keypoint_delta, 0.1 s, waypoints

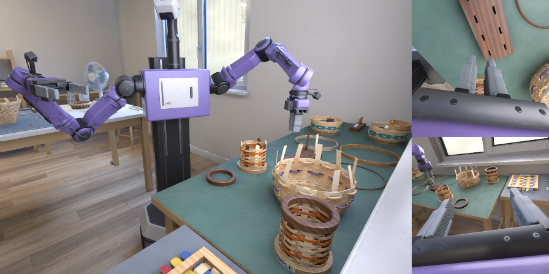R -417 81 694, 93 13 -34, -35 0 -94, 94. L 362 254 879, 0 100 0, 9 0 -100, 18. Base. Camera 400, 0 31 95, 100 0 0

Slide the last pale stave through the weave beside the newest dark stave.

R500500500 L554503510511499503490499498 B500500500
